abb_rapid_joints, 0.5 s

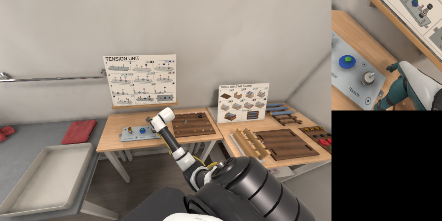R joints 13 14 101 -1 -78 24, 504 -343 866, 0 0 -100, 92 -38 0, 96, tips 16 -12 123, 23 104 125, 6 106 126, -9 40 66, -21 39 60. Torso joints 375. Base. Head -37 41. Camera 69 -54 1483, 59 -45 -67, -60 -80 1
MoveAbsJ [13.5,13.8,100.5,-0.6,-78.4,23.5], vmax, fine, tool0;
g_MoveTo 96.0;
Set_thumb [15.6,-11.9,123.1];
Set_index [23.3,103.6,125.0];
Set_middle [6.1,105.9,125.5];
Set_ring [-9.4,39.6,66.3];
Set_little [-21.1,38.8,59.9];
Set_torso [374.7];
Set_base [0.0,0.0,0.0];
Set_head [-36.8,41.2];

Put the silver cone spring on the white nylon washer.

MoveAbsJ [11.1,20.8,101.0,1.9,-78.7,32.5], vmax, fine, tool0;
g_MoveTo 52.9;
Set_thumb [15.1,14.6,124.8];
Set_index [23.4,78.7,125.5];
Set_middle [6.0,80.7,125.6];
Set_ring [-9.4,39.5,65.7];
Set_little [-20.8,39.5,59.6];
